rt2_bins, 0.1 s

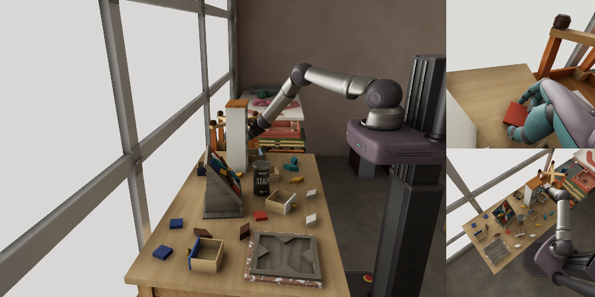R 590 -450 18, 33 37 -87, 74 -67 0, 30, tips 15 14 125, 15 74 126, 6 44 74, -10 40 66, -21 39 59. Base. Camera 547 1082 628, 6 -93 -35, -100 -5 -4

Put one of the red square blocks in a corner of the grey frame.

0 128 128 128 128 128 128 224 128 131 127 128 124 127 128 128 126 128 128 126 128 128 127 128 128 128
